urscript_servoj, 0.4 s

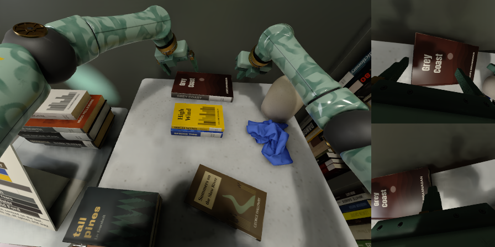R joints 88 11 -49 50 73 -87 49, 788 -128 824, 47 19 -86, 11 -98 -15, 0. L joints 112 14 -107 45 128 -65 44, 772 109 839, 34 -29 -89, -8 -96 28, 110. Torso joints 165. Base. Head 9 52. Camera 225 11 1189, 61 9 -78, 15 -99 0
servoj([1.5372, 0.1849, -0.8509, 0.8713, 1.2714, -1.5217, 0.8531]) # right
rq_move(255) # right
servoj([1.9538, 0.2372, -1.8626, 0.7880, 2.2281, -1.1395, 0.7643]) # left
rq_move(0) # left
set_torso([0.165])
set_base([0.000, 0.000, 0.0000])
set_head([0.1500, 0.9002])

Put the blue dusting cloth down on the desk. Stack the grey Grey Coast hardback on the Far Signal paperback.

servoj([1.5223, 0.1869, -0.8539, 0.8734, 1.2602, -1.5042, 0.8464]) # right
servoj([1.9323, 0.2339, -1.8623, 0.7825, 2.2116, -1.1184, 0.7559]) # left
